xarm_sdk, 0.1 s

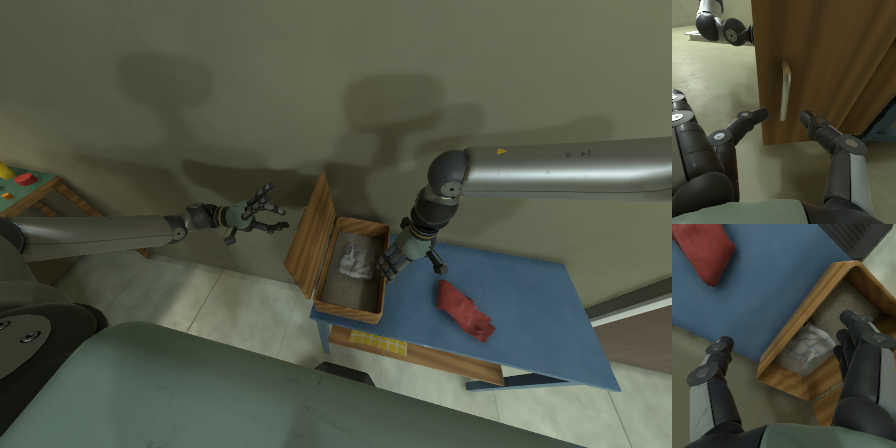R 461 -98 182, 0 0 -100, -63 78 0, 122, tips 0 -71 145, 23 69 147, 0 70 147, -23 69 147. L 482 261 245, 19 -98 1, 0 -1 -100, 34, tips 0 27 145, 23 -103 129, 0 -25 146, -23 -102 129. Base. Camera 129 20 728, 60 14 -79, 23 -97 0
right.set_servo_cartesian([461.0, -97.7, 182.0, -179.8, 0.2, -140.9])
right.set_gripper_position(826)
right.move_thumb(0.0, -70.6, 145.3)
right.move_index(23.0, 69.4, 146.7)
right.move_middle(0.0, 69.5, 146.8)
right.move_ring(-23.0, 69.3, 146.6)
left.set_servo_cartesian([481.8, 260.7, 244.7, -89.7, -0.2, -169.2])
left.set_gripper_position(231)
left.move_thumb(0.0, 26.9, 144.6)
left.move_index(23.0, -102.6, 129.2)
left.move_middle(0.0, -25.0, 146.4)
left.move_ring(-23.0, -102.3, 129.2)
base.move(0.0, 0.0, 0.0)

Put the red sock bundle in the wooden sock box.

right.set_servo_cartesian([457.3, -149.5, 170.2, -179.8, 0.1, -137.4])
right.set_gripper_position(834)
right.move_thumb(0.0, -71.5, 145.3)
right.move_index(23.0, 69.8, 146.8)
right.move_middle(0.0, 69.8, 146.9)
right.move_ring(-23.0, 69.7, 146.7)
left.set_servo_cartesian([481.7, 260.1, 244.9, -89.7, -0.2, -169.2])
left.set_gripper_position(230)
left.move_thumb(0.0, 27.3, 145.5)
left.move_index(23.0, -102.1, 129.5)
left.move_middle(0.0, -24.8, 146.3)
left.move_ring(-23.0, -102.0, 129.3)
